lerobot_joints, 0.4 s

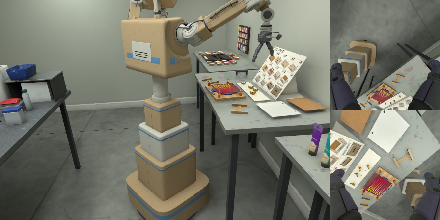R joints 139 46 -142 87 -79 32 -62, 393 -458 1102, 0 0 -100, -100 -1 0, 126, tips 0 -96 131, 0 96 133. L joints 142 43 -140 90 -81 35 -47, 391 429 1130, 0 0 -100, 98 18 0, 126, tips 0 101 127, 0 -103 129. Torso joints 556. Base. Camera -883 -1168 1412, 56 72 -40, 77 -63 -6
{"right_j1.pos": 139.3, "right_j2.pos": 46.3, "right_j3.pos": -142.3, "right_j4.pos": 86.8, "right_j5.pos": -79.3, "right_j6.pos": 31.7, "right_j7.pos": -62.4, "right_grip.pos": 100, "right_thumb_x.pos": 0.0, "right_thumb_y.pos": -96.3, "right_thumb_z.pos": 130.7, "right_index_x.pos": 0.0, "right_index_y.pos": 95.7, "right_index_z.pos": 132.7, "left_j1.pos": 142.4, "left_j2.pos": 43.3, "left_j3.pos": -139.9, "left_j4.pos": 89.6, "left_j5.pos": -81.3, "left_j6.pos": 34.9, "left_j7.pos": -46.7, "left_grip.pos": 100, "left_thumb_x.pos": 0.0, "left_thumb_y.pos": 101.1, "left_thumb_z.pos": 126.5, "left_index_x.pos": 0.0, "left_index_y.pos": -102.7, "left_index_z.pos": 128.7, "t1.pos": 556.5, "forward.pos": 0.0, "left.pos": 0.0, "turn_left.pos": 0.0}

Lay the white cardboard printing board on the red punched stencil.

{"right_j1.pos": 130.9, "right_j2.pos": 53.9, "right_j3.pos": -143.7, "right_j4.pos": 83.0, "right_j5.pos": -73.6, "right_j6.pos": 24.5, "right_j7.pos": -55.3, "right_grip.pos": 100, "right_thumb_x.pos": 0.0, "right_thumb_y.pos": -96.3, "right_thumb_z.pos": 130.7, "right_index_x.pos": 0.0, "right_index_y.pos": 96.2, "right_index_z.pos": 132.2, "left_j1.pos": 142.4, "left_j2.pos": 43.3, "left_j3.pos": -139.9, "left_j4.pos": 89.6, "left_j5.pos": -81.3, "left_j6.pos": 34.9, "left_j7.pos": -46.6, "left_grip.pos": 100, "left_thumb_x.pos": 0.0, "left_thumb_y.pos": 101.7, "left_thumb_z.pos": 125.9, "left_index_x.pos": 0.0, "left_index_y.pos": -102.6, "left_index_z.pos": 128.8, "t1.pos": 556.4, "forward.pos": 0.0, "left.pos": 0.0, "turn_left.pos": 0.0}
